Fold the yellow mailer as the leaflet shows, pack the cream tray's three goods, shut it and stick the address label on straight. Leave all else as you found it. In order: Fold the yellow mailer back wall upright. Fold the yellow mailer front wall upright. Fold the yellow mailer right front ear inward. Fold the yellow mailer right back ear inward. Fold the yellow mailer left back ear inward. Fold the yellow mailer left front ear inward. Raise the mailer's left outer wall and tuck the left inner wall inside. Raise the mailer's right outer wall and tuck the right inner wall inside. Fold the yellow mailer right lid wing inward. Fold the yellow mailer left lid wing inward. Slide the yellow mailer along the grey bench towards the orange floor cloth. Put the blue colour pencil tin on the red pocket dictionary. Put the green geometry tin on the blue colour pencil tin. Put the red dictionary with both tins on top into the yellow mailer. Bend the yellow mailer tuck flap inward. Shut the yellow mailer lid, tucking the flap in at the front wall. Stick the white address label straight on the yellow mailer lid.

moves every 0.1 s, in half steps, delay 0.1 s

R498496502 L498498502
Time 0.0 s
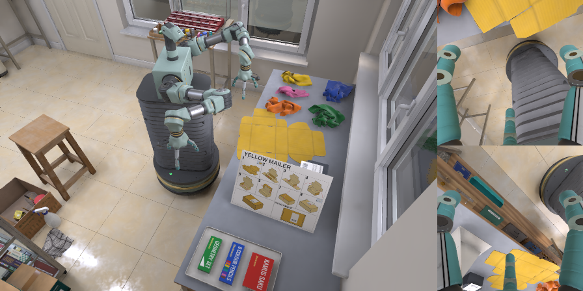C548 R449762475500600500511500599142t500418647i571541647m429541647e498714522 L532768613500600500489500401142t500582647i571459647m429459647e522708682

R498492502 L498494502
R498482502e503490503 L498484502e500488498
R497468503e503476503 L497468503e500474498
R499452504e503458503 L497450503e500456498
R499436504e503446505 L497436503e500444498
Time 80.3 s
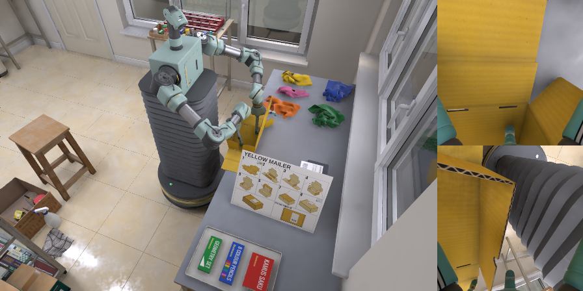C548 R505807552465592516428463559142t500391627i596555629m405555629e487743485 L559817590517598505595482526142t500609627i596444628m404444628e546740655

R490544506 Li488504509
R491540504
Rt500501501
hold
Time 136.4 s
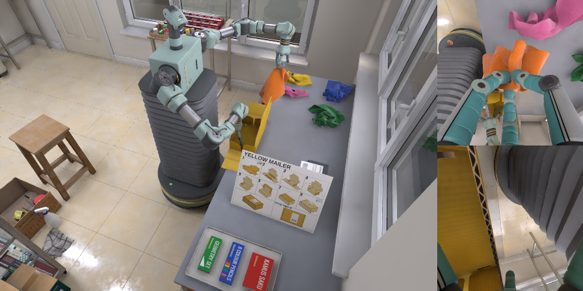C548 R510812558479596517442473577142t500391627i596555629m404556628e487747488 L594764667492597478598512514004t500511646i504495649m489492645e532710700

L505488513
L505488515
Rm499500499 L505488515
L504486517
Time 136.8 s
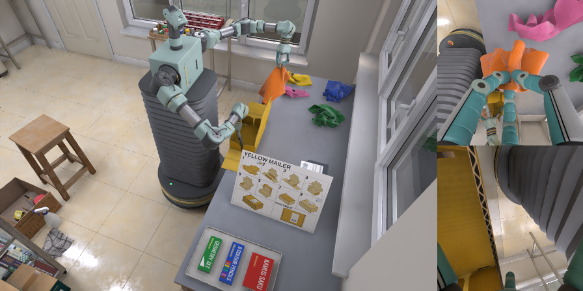C548 R510812558479596517442473577142t500391627i596555629m403556627e487747488 L595763668491597477598512514005t500511646i504495649m489492645e532710700

L506486518
Rm499500499 L506486518
Rm500500499 L506486518
R500498498500500500500t500511508 L497498497
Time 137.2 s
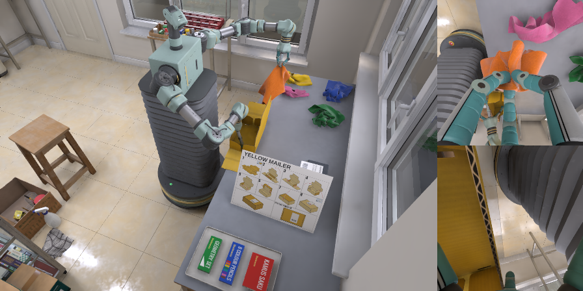C548 R510812558479596517442473577142t500391627i596555629m403556627e487747488 L596762670491597477598512514005t500511646i504495649m489492645e533710699

hold
hold
R494500499t500505504
Rt500503502m495502495
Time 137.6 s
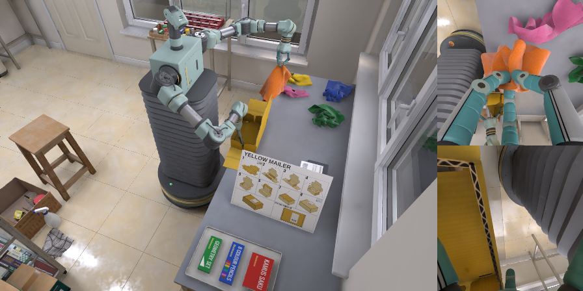C548 R511812558481597514441478577142t500397632i596555629m407554630e488746488 L596762670491597478598512514004t500511646i504495649m489492645e532710700

Rt500502501m494502495
Rt500501501 L496496499
R494502499t500500501m494502495
Rt500499500
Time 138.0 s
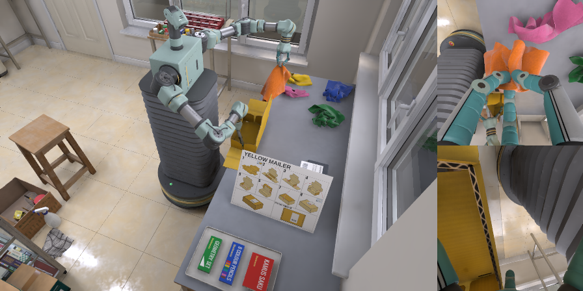C548 R511812558480597515441476577142t500396631i596555629m404555628e488746488 L595762670491597478598512515004t500511646i504495649m489492645e532710700

Rt500499499m501500500
Rt500498498m503499502
Rt500498498
Rt500498498
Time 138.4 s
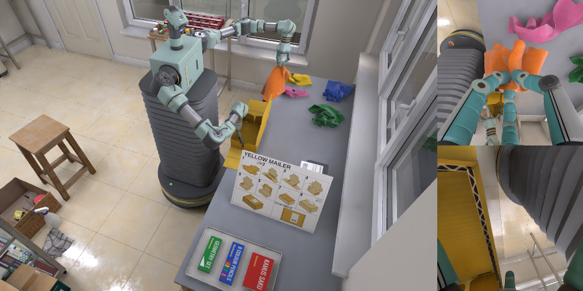C548 R511812558480597516441475577142t500394630i596555629m405555629e488747488 L595762670491597478598512515004t500511646i504495649m489492645e532710700

hold
Rt500499499
hold
hold
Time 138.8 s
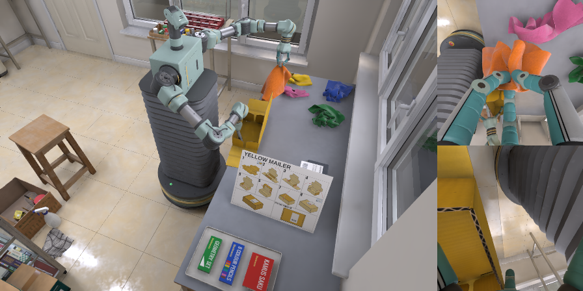C548 R511812558479596516442474577142t500392627i596555629m406554630e487747488 L596762670491597478598512515004t500511646i504495649m489492645e532710700

Rt500499500
hold
hold
hold
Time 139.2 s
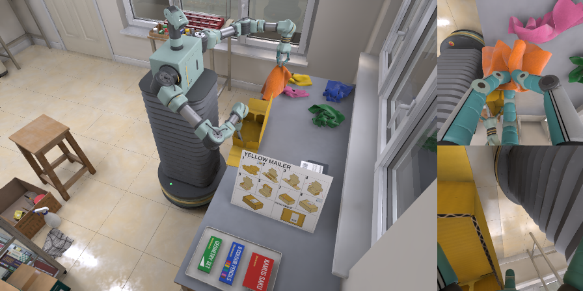C548 R511812558479596517442474577142t500390627i596555629m406554630e487747488 L596762670491597478598512515004t500511646i504495649m489492645e532710700

hold
hold
hold
Rt500501500
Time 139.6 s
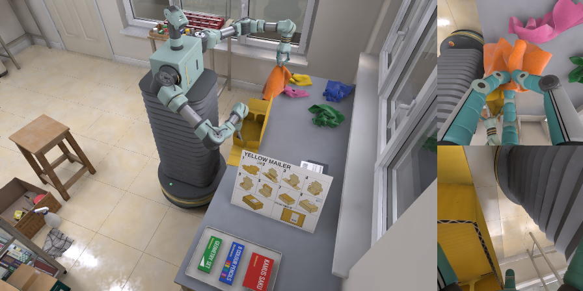C548 R511812558479596517442474577142t500390627i596555629m406554630e487747488 L596762670491597478598512515004t500511646i504495649m489492645e532710700

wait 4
Rm498502498
hold
Rm498501499
hold
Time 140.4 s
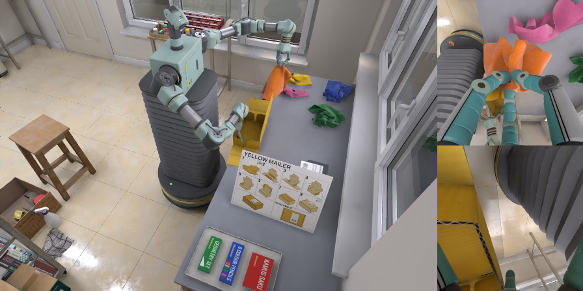C548 R511812558479596517442474577142t500391627i596555629m404556628e487747488 L596762670491597478598512515004t500511646i504495649m489492645e532710700

R496504501 L497508505
R493512505 L497528514504496499500
R490522510 L499548524507494497500
R487530513m501500500 L498562528507492497500
R487530512 L499566531507494497500
